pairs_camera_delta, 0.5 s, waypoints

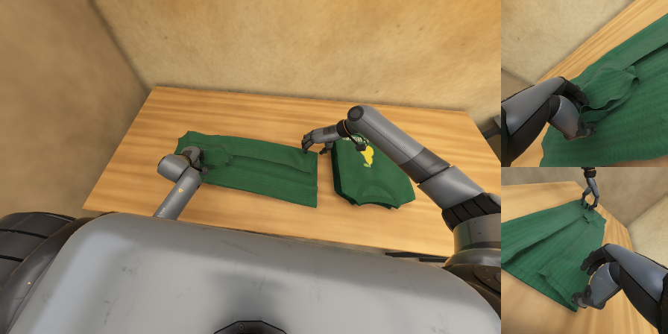R 272 -70 716, 0 47 88, -98 -18 9, 48, tips 17 14 124, 26 79 125, 6 79 125, -16 80 121. L -222 -16 730, -1 40 92, 2 92 -40, 38, tips 17 -19 124, 26 -74 125, 6 -74 125, -15 -75 121. Base. Head 9 62. Camera 671, 0 -47 -88

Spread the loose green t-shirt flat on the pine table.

R: grip=-1 thumb thumb_x=+0 thumb_y=+0 thumb_z=+0 index index_x=+0 index_y=+1 index_z=+0 middle middle_x=+0 middle_y=+0 middle_z=+0 ring ring_x=+0 ring_y=+1 ring_z=+0 | L: rotation rx=-0.1 ry=+0.1 rz=+0.1 grip=-18 thumb thumb_x=+0 thumb_y=-9 thumb_z=+0 index index_x=+0 index_y=+10 index_z=+0 middle middle_x=+0 middle_y=+10 middle_z=+0 ring ring_x=+0 ring_y=+11 ring_z=+0
